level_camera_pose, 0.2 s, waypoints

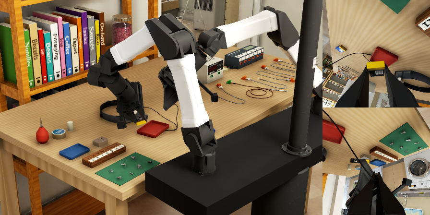R 20 674 1568, -69 72 -3, -4 -9 -100, 5. L -67 734 1596, 41 75 51, -90 40 14, 29. Camera 830, 0 40 92, 100 0 0
R505669642431572497496491400005 L483684649541575551410540514029

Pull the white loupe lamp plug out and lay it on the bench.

R501679645435576505486494401000 L480684656542576549409533526024
